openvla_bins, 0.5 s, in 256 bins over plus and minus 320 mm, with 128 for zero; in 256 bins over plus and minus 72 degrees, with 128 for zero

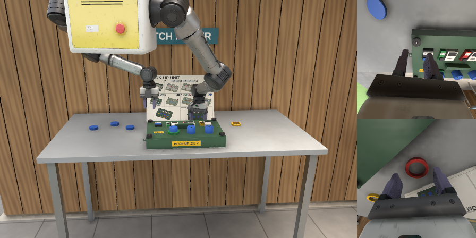R 116 -1 1726, 0 95 33, -93 -13 36, 72. L -156 -72 1596, 0 95 32, 100 3 -8, 38. Base. Camera 614, 0 -94 -33

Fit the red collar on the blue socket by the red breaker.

129 139 134 128 129 128 196 128 128 128 128 128 128 102 128 128 128
